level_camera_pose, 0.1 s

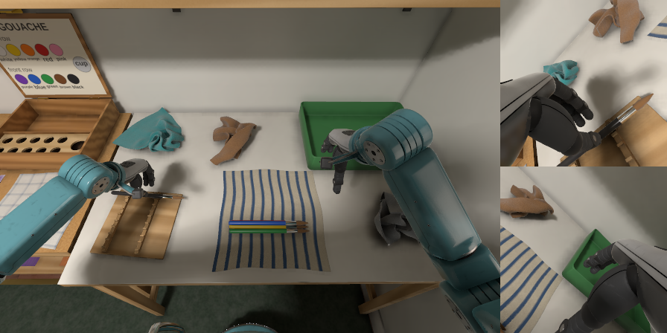R 189 440 347, 0 100 0, 0 0 100, 96, tips 15 -12 123, 21 106 124, 4 106 125. L -294 576 379, 0 100 0, -8 0 -100, 20, tips 15 -30 125, 21 -64 125, 4 -64 125. Base. Head 0 52. Camera 650, 0 78 62, 100 0 0
R547610337500600500500500600096t500500500i500500500m500500500 L426644345500600500492500400020t500500500i500500500m500500500 B500500500 E500500

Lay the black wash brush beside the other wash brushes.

L420645346500600500492500400019m500501500
